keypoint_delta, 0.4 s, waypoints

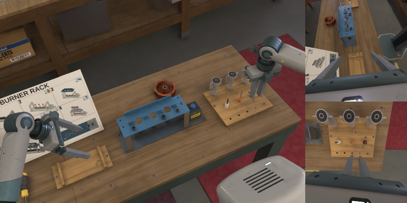R 383 1036 838, -1 100 0, 96 1 29, 22. L -326 965 582, 51 83 23, 41 0 -91, 120. Base. Camera 1162, -5 78 62, 100 6 0

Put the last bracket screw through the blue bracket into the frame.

R563555520513500482491499519 L500500500498503499501499501 B500500500
